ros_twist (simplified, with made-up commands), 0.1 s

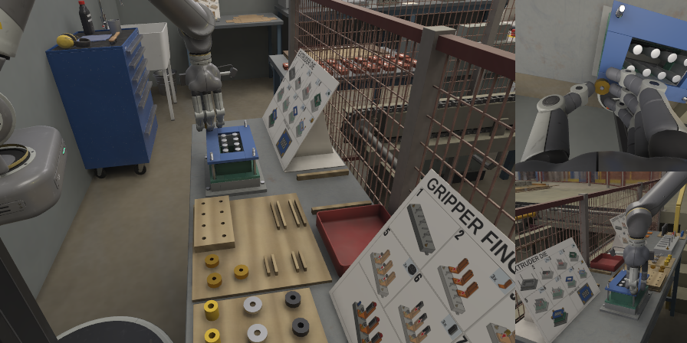R 542 247 998, 0 0 -100, -7 -100 0, 24, tips 0 -23 176, 30 16 177, 0 24 179, -30 18 177. Base. Camera 340 -745 1427, 29 80 -53, 93 -36 -4

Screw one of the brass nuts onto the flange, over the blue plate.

twist: {linear: {x: 0.000, y: 0.000, z: 0.000}, angular: {x: -0.01, y: 0.01, z: -2.12}}
gripper: {position: 0.009}
thumb: {thumb_x: 0.000, thumb_y: 0.000, thumb_z: 0.000}
index: {index_x: 0.000, index_y: 0.000, index_z: 0.000}
middle: {middle_x: 0.000, middle_y: 0.000, middle_z: 0.000}
ring: {ring_x: 0.000, ring_y: 0.000, ring_z: 0.000}
cmd_vel: {linear: {x: 0.000, y: 0.000}, angular: {z: 0.00}}
